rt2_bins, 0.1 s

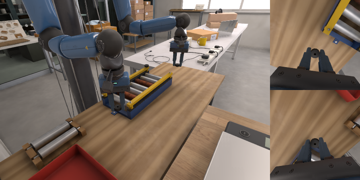R 444 -203 108, 0 0 -100, -71 -71 0, 25. L 455 286 110, 0 -1 -100, -96 -27 0, 25. Base. Camera 766 -497 435, -54 66 -52, 79 61 -4

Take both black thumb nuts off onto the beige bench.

0 128 126 117 129 128 99 214 128 130 118 129 127 90 214 128 128 128
